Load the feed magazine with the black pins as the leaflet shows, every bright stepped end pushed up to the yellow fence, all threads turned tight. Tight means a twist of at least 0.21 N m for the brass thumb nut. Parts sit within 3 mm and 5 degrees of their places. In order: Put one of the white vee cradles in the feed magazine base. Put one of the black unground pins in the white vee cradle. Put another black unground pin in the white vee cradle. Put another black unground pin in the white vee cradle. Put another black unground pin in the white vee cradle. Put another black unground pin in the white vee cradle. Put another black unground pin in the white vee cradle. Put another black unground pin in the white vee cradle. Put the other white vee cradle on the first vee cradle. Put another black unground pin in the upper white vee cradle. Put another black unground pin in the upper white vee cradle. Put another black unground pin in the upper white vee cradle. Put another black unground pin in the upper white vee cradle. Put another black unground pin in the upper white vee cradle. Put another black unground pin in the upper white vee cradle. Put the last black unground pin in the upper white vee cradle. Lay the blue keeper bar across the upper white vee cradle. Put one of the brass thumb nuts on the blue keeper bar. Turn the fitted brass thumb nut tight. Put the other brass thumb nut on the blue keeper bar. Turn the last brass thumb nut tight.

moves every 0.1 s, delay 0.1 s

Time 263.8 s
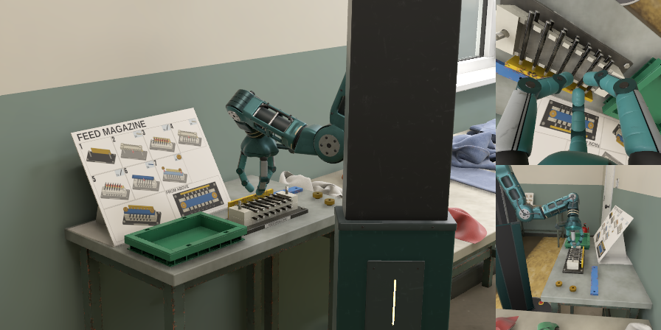C515 R502650750495600505430500429017t500483653i515508653m486508652e548608703

hold
R500500500
hold
Rt500497501i503502501m497502501
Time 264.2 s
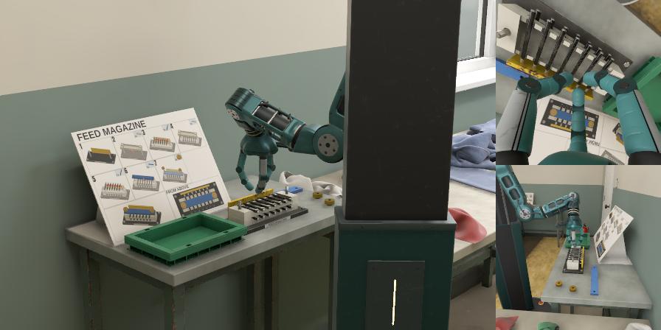C515 R501650750495600505430500429017t500483653i515508653m486508652e547608703

Rt500481505i517510505m483510505
Rt500461506i538522506m462522506
Rt500449502i548528500m452528500
Rt500454495i542524494m458524494
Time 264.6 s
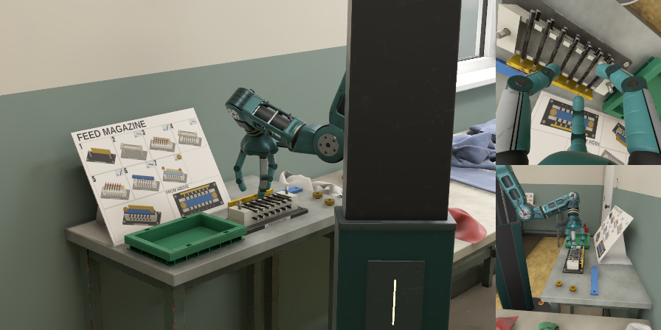C515 R501650750495600505430500429075t500454659i540523659m460523659e547608703

Rt500471493
Rt500486495
Rm496502499
Rt500498500
